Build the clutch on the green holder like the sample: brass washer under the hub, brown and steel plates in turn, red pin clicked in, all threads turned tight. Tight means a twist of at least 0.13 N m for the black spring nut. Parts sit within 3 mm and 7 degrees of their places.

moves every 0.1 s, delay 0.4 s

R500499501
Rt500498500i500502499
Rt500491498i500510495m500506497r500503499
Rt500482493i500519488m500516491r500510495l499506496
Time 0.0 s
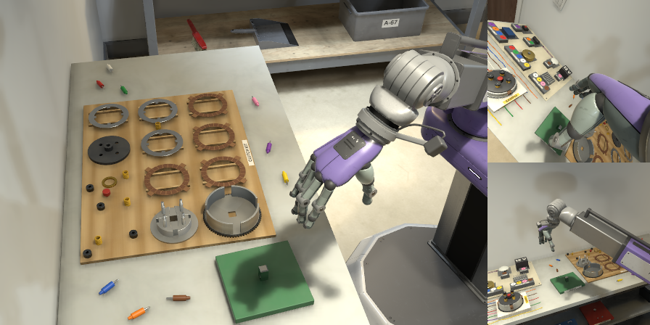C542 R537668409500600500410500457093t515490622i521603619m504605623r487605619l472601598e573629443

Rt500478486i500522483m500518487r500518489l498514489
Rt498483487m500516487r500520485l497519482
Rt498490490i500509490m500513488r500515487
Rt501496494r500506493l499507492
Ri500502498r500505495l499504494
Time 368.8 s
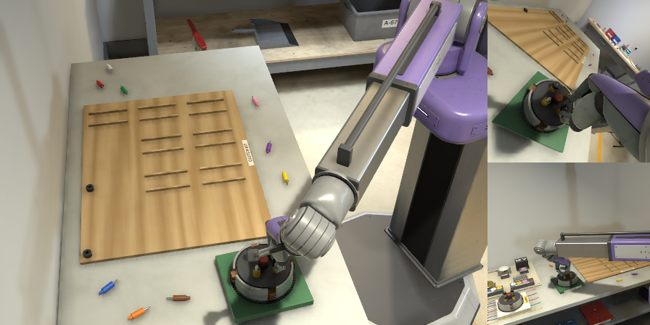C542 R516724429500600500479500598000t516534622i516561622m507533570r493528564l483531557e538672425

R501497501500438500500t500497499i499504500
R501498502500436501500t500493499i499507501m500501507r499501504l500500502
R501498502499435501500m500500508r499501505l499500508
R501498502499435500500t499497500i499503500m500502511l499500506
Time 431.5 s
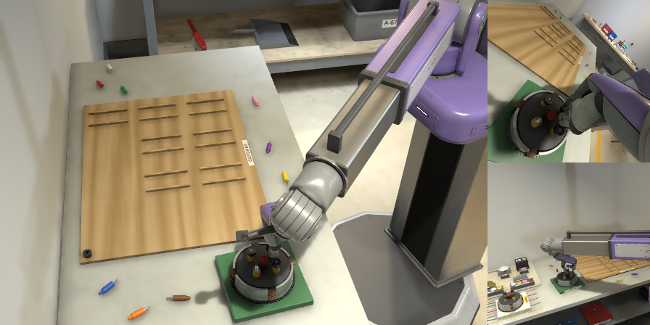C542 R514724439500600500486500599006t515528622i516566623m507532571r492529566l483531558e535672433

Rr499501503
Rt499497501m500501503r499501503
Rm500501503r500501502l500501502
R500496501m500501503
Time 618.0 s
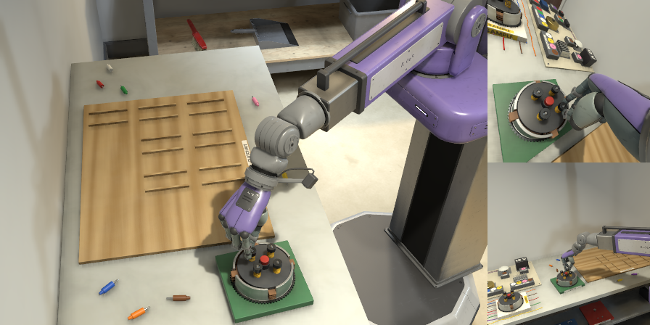C542 R502725437500600500441500419000t513540620i524560622m505543618r492529565l483531557e534672479

hold
Rt507537474i494477490m498484491
Rt507537473i495477489m498484490
Rt507538472m498483489
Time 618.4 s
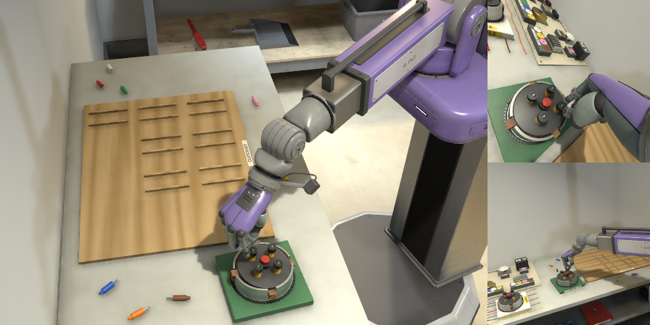C542 R502725438499600500431500428000t515545619i524557622m505543618r492529565l483531557e536672478

Ri495478489
R505499501t507537473i496479490m498484490
R500499502t504525484i498488495m499494496r500500502l501500503
R497499502t501500497i500504500m501513502r500499505l500500505
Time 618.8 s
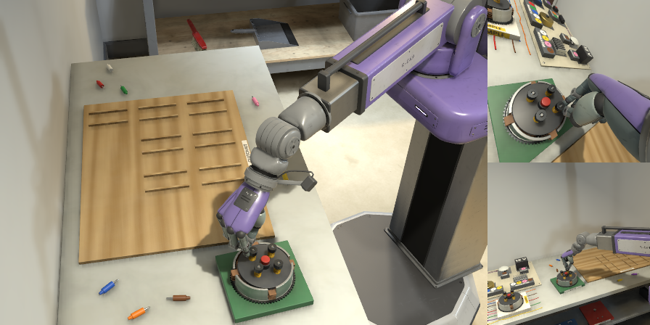C542 R501725437499600500437499422000t515545620i523554621m505543619r492529565l483531557e534672479

R496497502t499475505i501514502m502526505r499502509l499501512
R497496502t498473506i500514502m502525505r499502507l499501508
R500495501m501522505
R501494501t500484503r500501503l500501502
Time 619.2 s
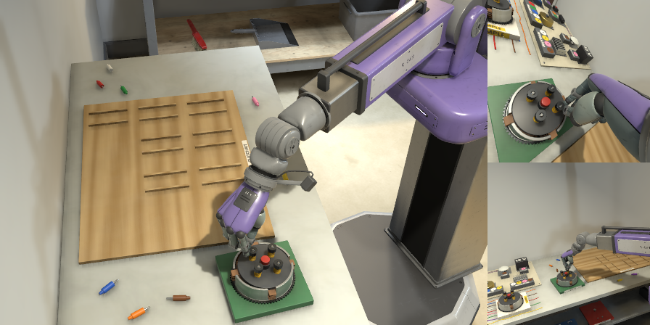C542 R501725437499600500437500422000t516553617i523554621m505540618r492529565l484531557e534672479

R501492501t500495500r500501503l500501502
R500492502500498500500l500501502
R501494501500488500500l500500503
R502497501500478500500l500500503
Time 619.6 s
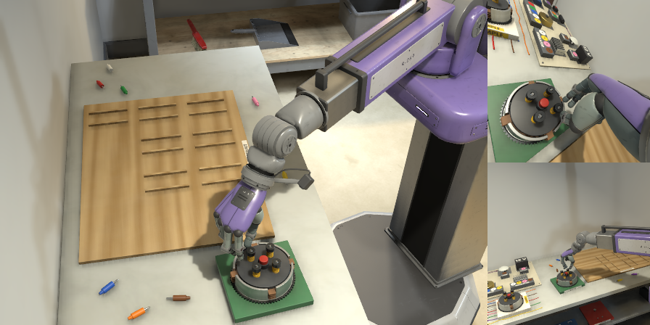C542 R500724437499600500437500422022t515530622i524568623m507566623r491530575l482532566e533671479

R502499500499472500500l500500501
R503499501499470500500l500500501
R503499501500470499500
R503499500500471499500
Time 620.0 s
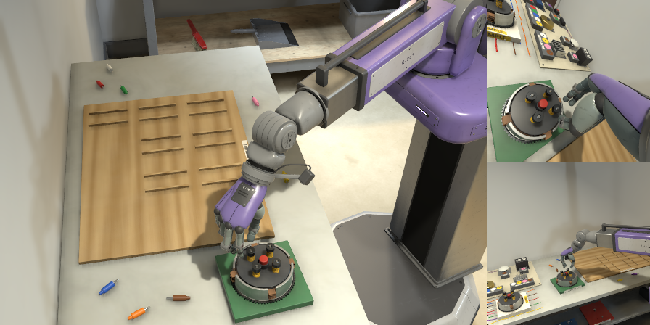C542 R500721437499600501442500419028t515526622i523569623m507569622r491531578l482533569e532669479

R502499500500471499500
R503499500499473500500
R502500501500483500500
R501501502500493499500
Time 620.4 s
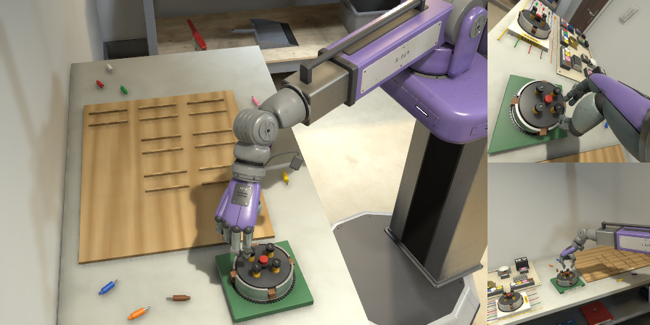C542 R501721437499600500472500404028t515526622i523569623m507569622r491531578l482532570e524669481

hold
hold
hold
hold
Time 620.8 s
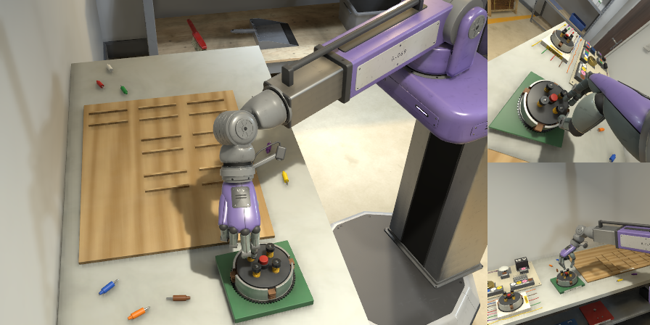C542 R502721437499600499511500401028t515526622i523569623m507569622r491531578l482532570e515669480

hold
hold
R500499501
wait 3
R501501501500504501500
R501503501500508501500
R502504501500510500500
R502504501500510500500
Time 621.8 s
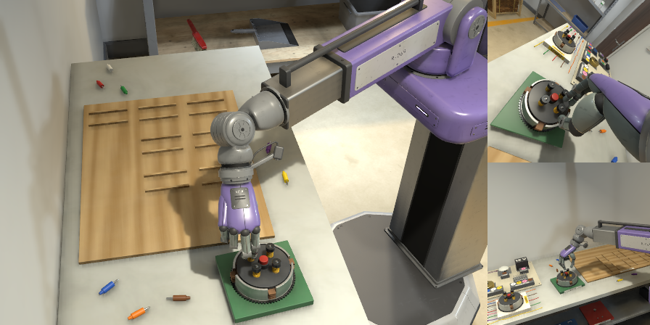C542 R502722437500600500512500401028t515526622i523569623m507569622r491531578l482532570e515670480

R502505501500510500500
R502505501500509501500
R501502501499506501500
R501500501
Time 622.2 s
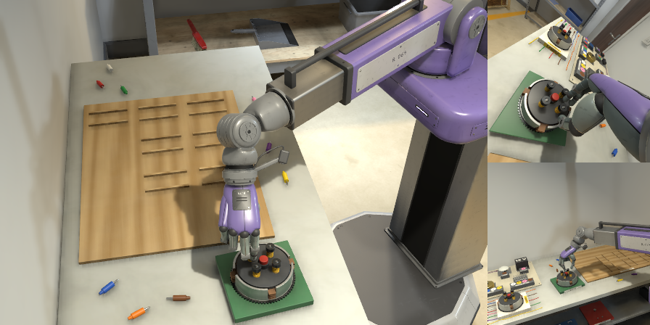C542 R503723437500600500502500400028t515526622i523569623m507569622r491531578l482532570e517671480

hold
hold
hold
R500499501t500501500i500498500m500499500
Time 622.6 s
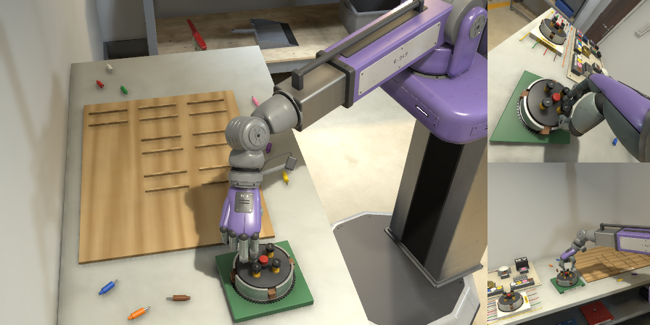C542 R503725437499600500492500400028t515526622i523569623m507569622r491531578l482532570e521672481

Rt500504500i500495500m500496500
Ri500495500
Rt500504500i500494499m500496500
Rt500503500i500494499m500496500
Rt500503500m500496500
Rt500503500i500502500m500496500
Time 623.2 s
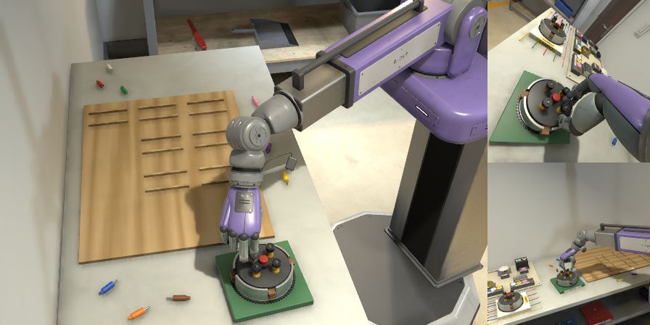C542 R503725436499600500492499400024t515528622i523566623m507567622r491531578l482532570e521672481

Rt500504500m500496500
Rt500504500m500496500
Rt500499500i500502500m500496500
Rt501507498i500498500m499497499r500500499
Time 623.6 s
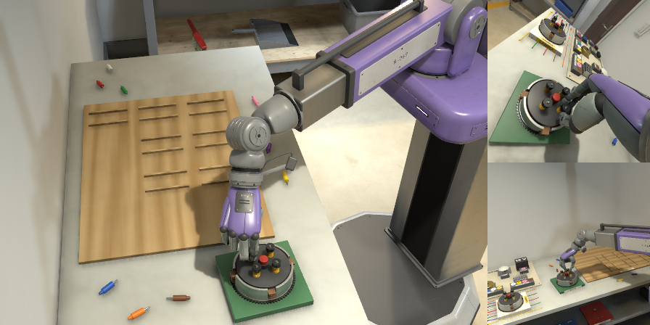C542 R503725436499600499492499400015t515531622i524561623m507562622r491531578l482532570e521672481

Rt502518493i499491498m499492496r500499496l501499497
Rt502521491i499490497m499491495
Rt503521490i498490497r500499496l502499496
R501499501500501499500t505523489i498487496m499492496r500499496l502500496
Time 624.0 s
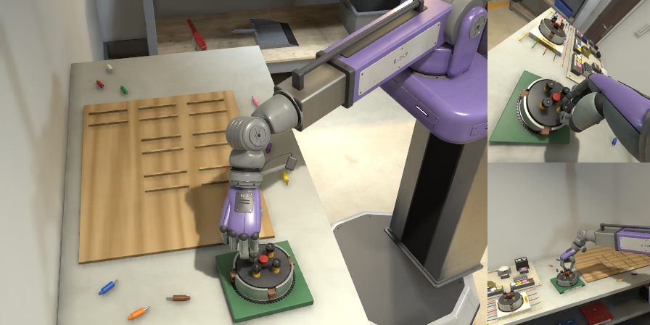C542 R503725437499600499492499400013t515533622i524564623m507558623r491531578l482532570e521672481

Rt506526487i497484495m499491495r500499496l502500496
R501499501500502500500t507529484i497481493m500489494r500499496l501499496
R501499500500503500500t508531480i496477491m500493496r500499496l500499496
R501499500500505500500t509533478i496475490m499490494r500499496l500499496
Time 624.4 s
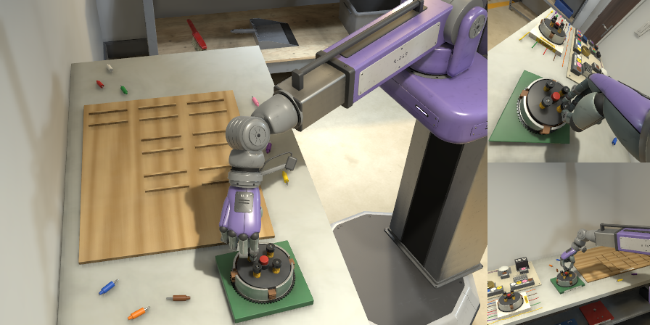C542 R503725437499600499492499400005t513538620i524563622m506554621r492530575l483531566e521672481

R501499500500506500500i495475490m499493495r500499496
R501499500500507500500t511533479i496471490m499491495r500499496l500500498
R502500500500508500500i502471490r500500496
R503500500500510500500t509533479i499471489m499490494r500500496l500501499
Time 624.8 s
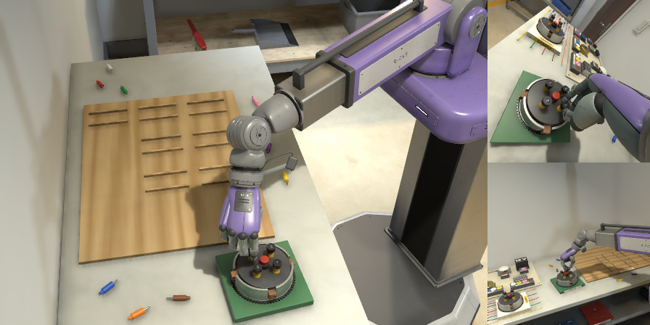C542 R503725437500600500488500401000t512542619i525563622m505546617r492529570l484530561e522672481

R504500501500510500500t509534479i496471488m499489494
R504500501500510500500t509535478r500500497
R504500501501511500500
R505500500501513500500t509535477i493470487m499488493
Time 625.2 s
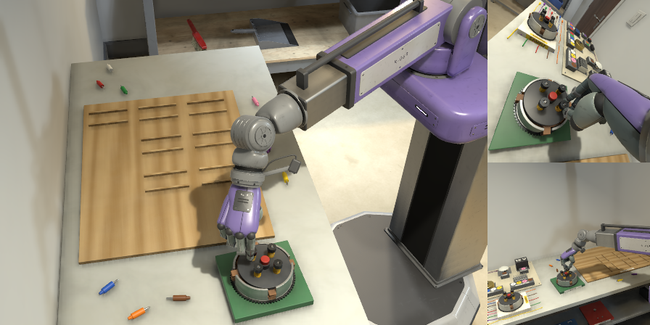C542 R502725437499600499478499402000t513542619i522562623m506545617r492528566l483530558e524672481

R505501500500514500500
R505501500500515500500
R501499501500496500500
hold
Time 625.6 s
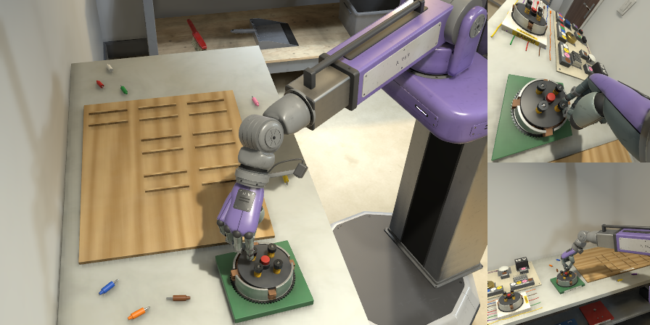C542 R502725437499600500464500407000t514543619i525561623m505544617r492528565l483531557e527672481

R501499500
Rt507536474i494475489m499487491
Rt505524482m499491494
Rt505522484i494477490m499491495
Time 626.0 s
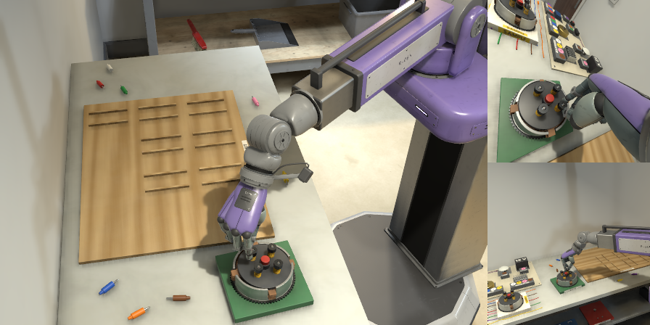C542 R502724437499600500459500409000t515543620i525561623m505543618r492528565l483531557e530672481

Rm499491495r500501498
Rt503516489i495481492m498493496r500500497l500500498
Rt502510494i496485493m499497498r500500496l501500497
Rt501503498i499489496m499501500
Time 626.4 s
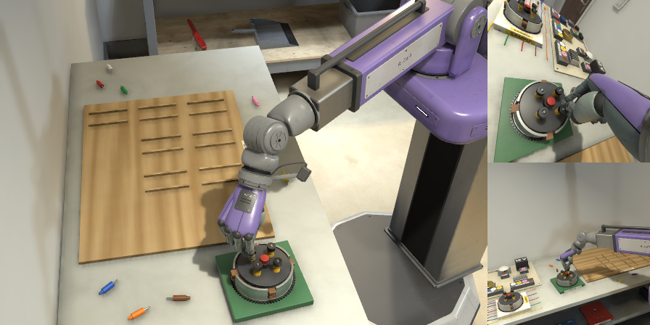C542 R503724436499600500461499408000t516560613i525555621m505539615r492528565l483531556e529672480

Rt499495502i500493498m499505502r500499497l501499498
R499499502t497493503i496497499m500506502r500499499l500499500
R496499500t497483506i497501500m500514505r499500506l500500502
R495498499t498472508i499510502m501525506r499502512l500501513
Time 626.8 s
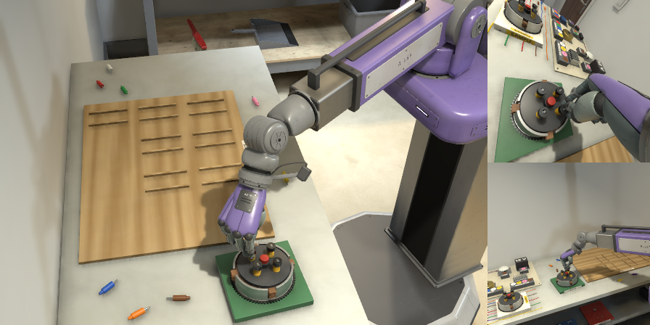C542 R502724436499600500461499408000t517560614i527554621m505539616r492528562l483531554e529672481

R496497500t498468508i498514502m499527506r499502511l500501513
R499496502m500523505l499501509
R501495503t498471507i498506500m501511502r500501503
R502494503t502475505r500501503l500501502
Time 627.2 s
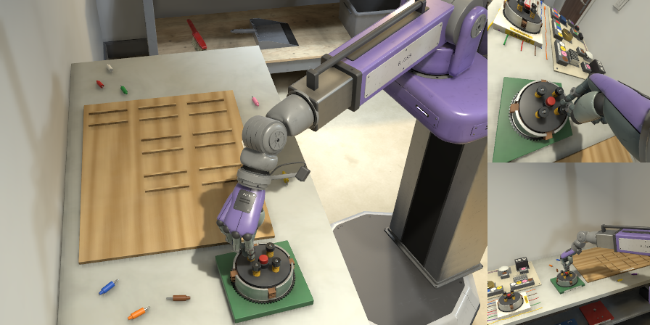C542 R502724436499600500461500408000t516556614i526556621m505545618r492528564l483530555e528672480

R501492502t502491501r500501503l500501502
R501493502500496500500t501501500r500501503l500501505
R502495502500488500500t500505499
R502498503500481499500l500501502
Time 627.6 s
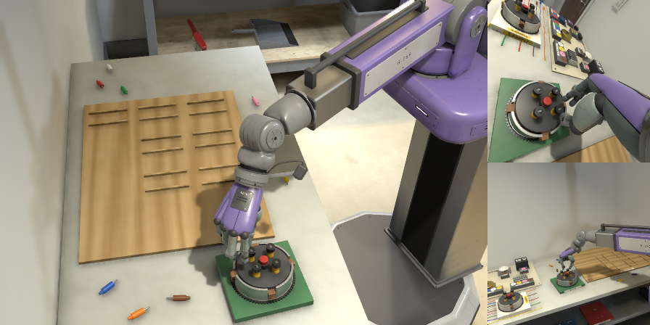C542 R501723436499600500461500408023t513531621i525569624m505569622r492530574l482531565e527671480

R503499503500477499500l500500501
R502499503500480499500t500501500l500500501
R501500502
hold
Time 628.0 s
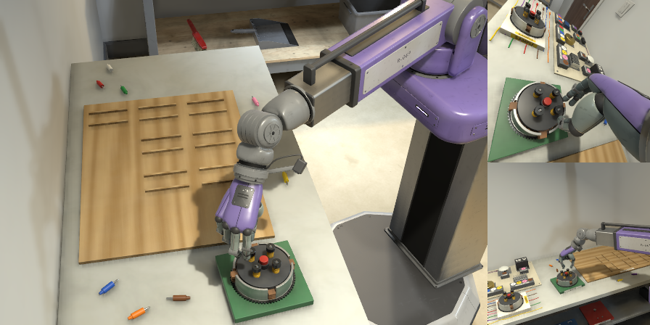C542 R502721436499600500470500405030t515524622i524569623m506569623r492531578l482532570e526669480

R501501501500500500500
hold
hold
hold
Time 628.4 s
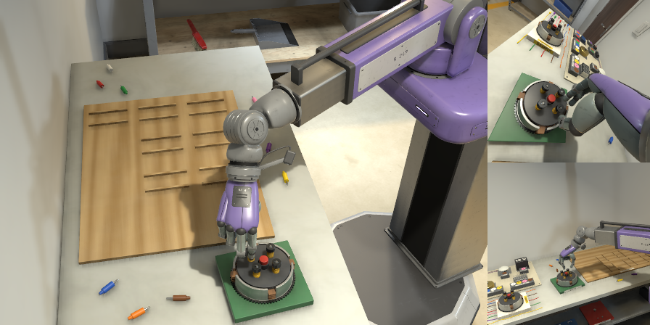C542 R502721437500600500491500400029t515525622i524569623m506569623r492531578l482532570e520669481

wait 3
R501501502
R501503502
R502505502
R502505501
R502505501
R501505501
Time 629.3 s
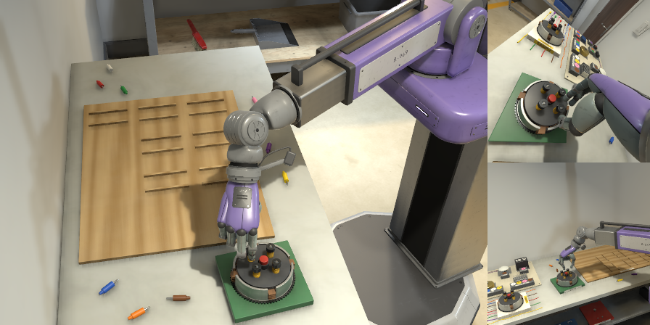C542 R502722437500600500491500400029t515526622i524569623m506569623r492531578l482532570e521670481

R501503502
hold
hold
hold
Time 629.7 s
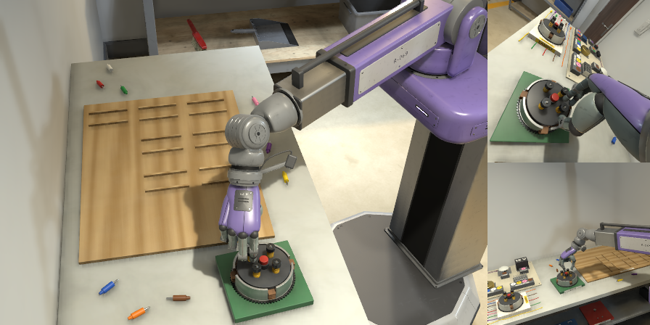C542 R503724437500600500491500400029t515526622i524569623m506569623r492531578l482532570e521671481

Rt500503500i500496500m500497500
Rt500505500i500495500m500496500
Ri500494500m500496500
Rt500504500i500494499m500496500
Rt500504500i500495499m500496500
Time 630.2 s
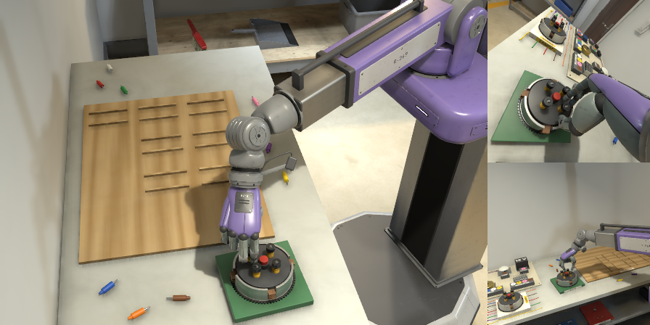C542 R503725437500600500491500400029t515526622i524569623m506569623r492531578l482532570e521672481

Rt500504500i499500500m500496500
Rt500504500m500496500
Rt500504500m500496500
Rt500504500m500496500
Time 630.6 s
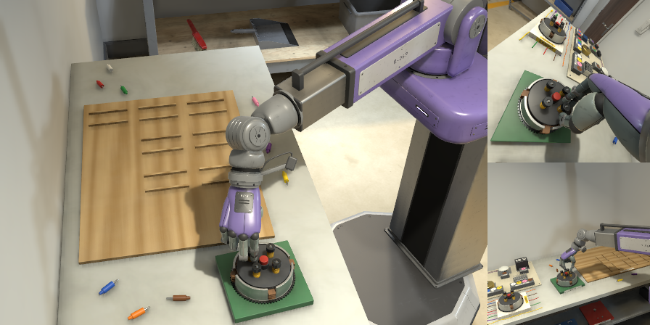C542 R503725437500600500491500400018t515531622i524563623m506564623r492531578l482532570e521672481

Rt500499500m500498500
Rt502515494i499490498m500493497r500500498l501500499
Rt504531483i497481494m499485491r500499496l501499497
Rt507541473i496475491m498479487l502499496
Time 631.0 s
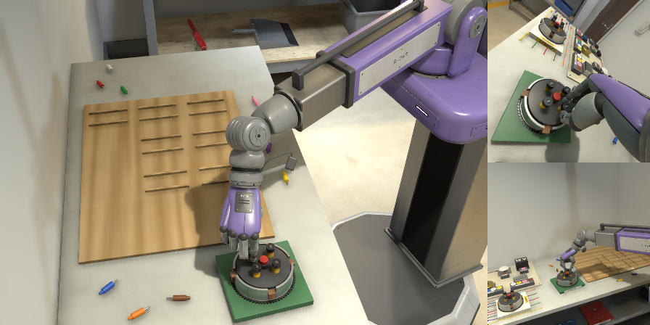C542 R503725437500600500491500400012t515535622i524565623m506559623r492531578l482532570e521672481

Rt506537476i497477492m499482489r500499496l502499496
Rt504528484i500478493m500495497r500499496l502500496
Ri501475492m500499500r500499496l501499496
Rt506529482i494475491m500496498r500499496l501499496
R502499500500501500500t507533478i493473490m499493496r500499496l501499496
